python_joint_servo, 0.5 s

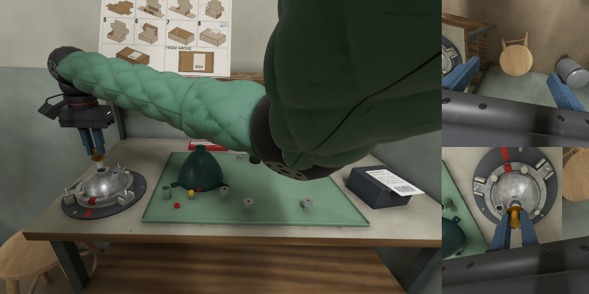R joints 46 12 -66 86 46 -96 61, 738 108 139, 0 0 -100, -1 100 0, 16. L joints 20 70 -30 124 69 -93 42, 571 437 296, 0 0 -100, 0 100 0, 110. Torso joints 930. Base. Camera 256 -224 401, 90 -1 -44, 1 -100 3
right.servo_j([0.810, 0.211, -1.149, 1.499, 0.803, -1.679, 1.067])
right.gripper.move(0.016)
left.servo_j([0.341, 1.216, -0.528, 2.168, 1.197, -1.623, 0.736])
left.gripper.move(0.110)
torso.move(0.930)
base.move(0.000, 0.000, 0.000)

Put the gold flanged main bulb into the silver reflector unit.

right.servo_j([0.799, 0.204, -1.155, 1.467, 0.796, -1.658, 1.052])
right.gripper.move(0.000)
